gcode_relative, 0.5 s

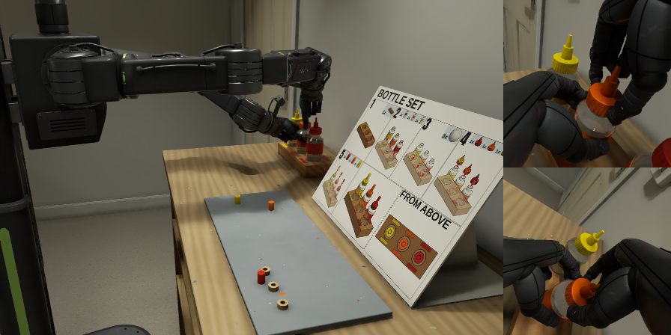R 676 -85 123, 0 -2 -100, 52 86 -2, 18, tips 12 17 105, 13 58 105, 5 36 62, -8 33 55, -18 33 49. L 673 -85 79, 71 -42 -57, -51 -86 0, 39, tips 13 -13 105, 22 -64 105, 6 -65 105, -9 -36 47, -18 -35 43. Base. Camera 3 -1088 406, 42 85 -33, 89 -45 0

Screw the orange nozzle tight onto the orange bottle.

T1 G91 G1 X-0.3 Y-0.5 Z0.0 A-0.1 B-0.2 C-54.6 S1.1
T1 M100 (thumb) 0.8 14.4 -6.0
T1 M100 (index) 2.2 -14.5 -6.2
T1 M100 (middle) 0.0 0.3 -3.1
T1 M100 (ring) 0.1 -0.1 -3.6
T1 M100 (little) 0.4 0.0 -3.2
T2 G91 G1 X-0.1 Y0.0 Z0.1 A0.0 B0.0 C0.0 S23.7
T2 M100 (thumb) 1.0 -0.5 0.0
T2 M100 (middle) -1.0 -0.3 0.2
